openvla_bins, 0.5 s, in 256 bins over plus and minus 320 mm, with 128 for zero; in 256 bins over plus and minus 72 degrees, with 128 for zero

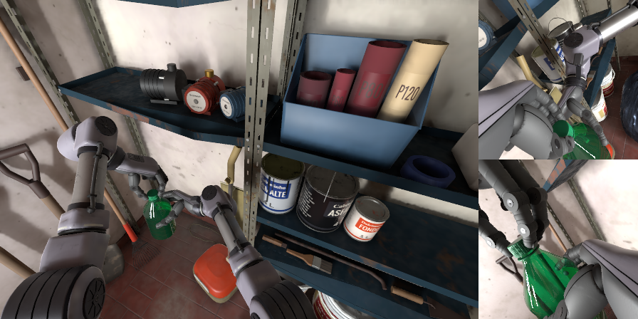R -263 172 677, -85 53 -7, -43 -59 68, 76, tips 15 1 124, 25 91 126, 5 94 125, -15 93 121, -37 87 110. L -256 99 618, 1 82 58, -88 27 -38, 22, tips 21 -28 124, 22 -66 125, 5 -64 124, -12 -43 56, -28 -40 50. Base. Head -10 40. Camera 1518, 0 -76 -64

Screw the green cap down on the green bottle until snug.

128 128 128 128 128 128 163 128 128 128 128 128 128 128 128 128 128 128 128 128 128 128 128 128 128 128 130 129 18 127 128 128 128 128 128 128 128 128 128 128 128 128 128 128 128 128 128 128 128
